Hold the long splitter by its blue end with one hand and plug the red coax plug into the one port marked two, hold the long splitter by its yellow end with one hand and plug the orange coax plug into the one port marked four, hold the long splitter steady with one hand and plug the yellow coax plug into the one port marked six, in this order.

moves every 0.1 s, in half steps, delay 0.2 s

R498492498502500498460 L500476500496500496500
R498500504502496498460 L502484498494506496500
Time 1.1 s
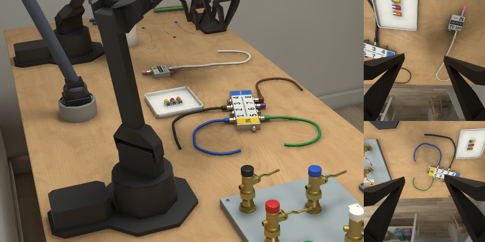C528 R518607568499600499469501595066 L505635650499600501470499595066

R493514514498488498460 L508498492490514497500
R484530533496476500460 L519512483482532497500
R471546553494460500500 L532522472470552494500
R460552576492444500500 L544534458461574488500
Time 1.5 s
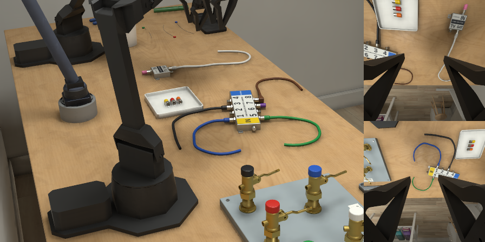C528 R518609570500600499465501594037 L506636649499600498477502597066

R449552597492430500500 L555546445451590479500
R440552609492422500500 L561552437443598471500
R436546617492418500500 L564554433440602463500
R434552619492416502500 L566556433440602453500
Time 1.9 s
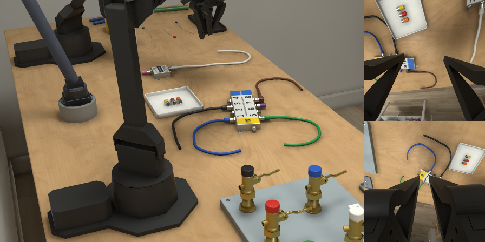C528 R511617582500600493436505577015 L513643641500597475524525594066

R434564619492416504500 L568556434441598445500
R436582619492418506500 L568552434441592437500
R436602619490418505500 L570548434440586429500
R436624619490418507500 L567542438442576427500
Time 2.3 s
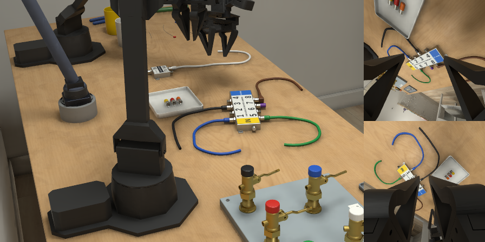C528 R501628599502599488409507541015 L523653631501583445578534553066

R434644619490418507500 L565536441446564427500
R438654611491424510500 L554530455457544442500
R445654597494434508500 L540524468470526460500
R460634572496452506500 L525512483483512477500
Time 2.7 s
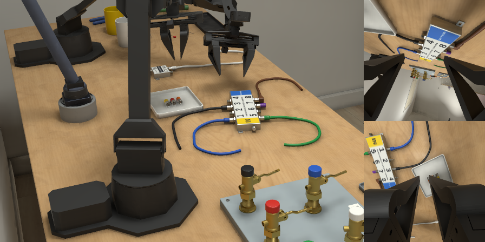C528 R491650616504598481400503497015 L532663622501564423599509509066

R476608543498472504500 L517496491
R487570523
R495534514
R498510506502498500500
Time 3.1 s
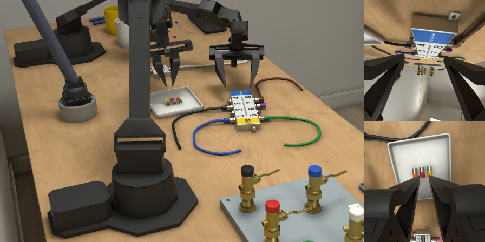C528 R486670624505597478403500477015 L534667620502559420600501503066

R498500502
hold
hold
hold
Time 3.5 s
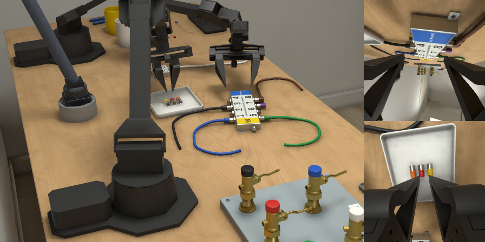C528 R486672625505598479403500476015 L534667620502559420600501503066

R504504502502498500500 L512452501493494488500
R512512505502496500500 L518432505489488481500
R514522505 L520432509489486479500
R514524503502498500500 L520420507489486477500
R510518501 L516424505
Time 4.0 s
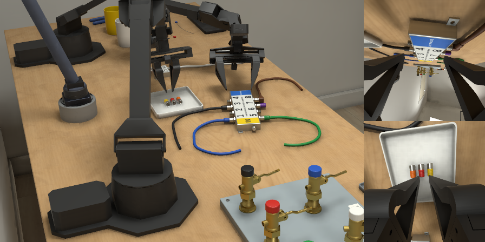C528 R487673625505598479403499475015 L534671620505559419600500506066

R506508500
hold
hold
hold
